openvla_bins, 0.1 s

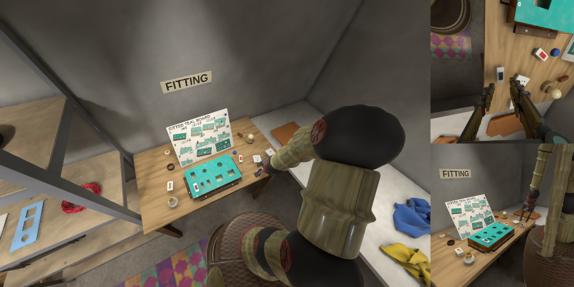R 305 154 909, 12 21 97, -55 -80 24, 38. Base. Camera 906, 0 -60 -80

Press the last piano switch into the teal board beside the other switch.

127 128 132 116 125 130 79 128 128 128
